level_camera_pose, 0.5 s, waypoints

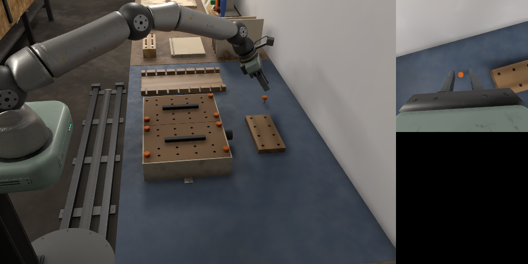R 253 615 1101, 54 84 -5, -8 -1 -100, 34. Base. Camera 1458, 1 60 80, 100 -1 0
R563654525554584495492499400034 B500500500

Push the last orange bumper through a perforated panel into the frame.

R564666526555584496493500400034
